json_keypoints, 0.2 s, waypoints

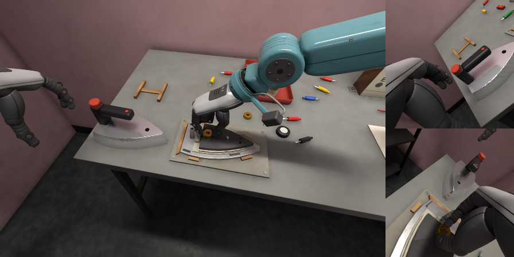R 489 -75 848, 0 -1 -100, 31 95 -1, 7, tips 15 31 124, 15 62 125, 7 44 64. L 480 244 938, 0 0 -100, -96 29 0, 84, tips 15 3 124, 24 -96 125, 7 -97 125. Base. Camera 213 -8 1204, 63 -7 -77, -10 -99 0
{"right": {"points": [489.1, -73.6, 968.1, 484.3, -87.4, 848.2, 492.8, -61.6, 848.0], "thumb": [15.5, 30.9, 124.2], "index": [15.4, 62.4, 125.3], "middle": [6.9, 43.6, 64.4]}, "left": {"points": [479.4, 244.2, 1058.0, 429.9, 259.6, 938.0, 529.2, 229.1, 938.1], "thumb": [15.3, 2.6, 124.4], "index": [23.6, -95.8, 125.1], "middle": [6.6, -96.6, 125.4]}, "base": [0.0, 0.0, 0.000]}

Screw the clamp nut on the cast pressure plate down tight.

{"right": {"points": [488.8, -73.7, 968.9, 482.3, -82.8, 849.0, 493.3, -66.0, 848.8], "thumb": [16.8, 45.7, 119.4], "index": [18.3, 47.3, 120.4], "middle": [6.8, 43.6, 64.2]}, "left": {"points": [478.7, 245.6, 1057.8, 430.0, 259.6, 937.2, 529.4, 229.4, 938.3], "thumb": [15.2, 3.3, 124.5], "index": [23.7, -95.9, 125.1], "middle": [6.5, -96.8, 125.1]}, "base": [-0.4, -0.4, 0.000]}
